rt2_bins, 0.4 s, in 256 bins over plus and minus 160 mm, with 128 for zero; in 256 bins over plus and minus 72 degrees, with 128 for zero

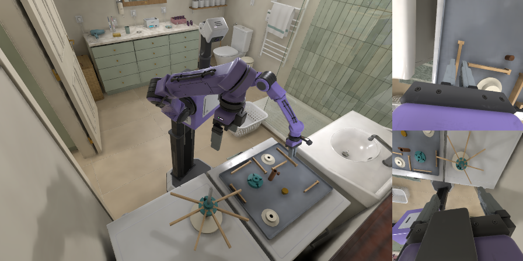R 431 -413 581, 0 0 -100, 0 -100 0, 94. L 651 202 60, 29 -11 -95, -36 -93 0, 15. Base. Camera 607 -814 1022, -42 58 -70, 79 62 4

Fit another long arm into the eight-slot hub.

0 128 128 128 128 128 128 0 127 127 105 128 128 128 215 128 128 128
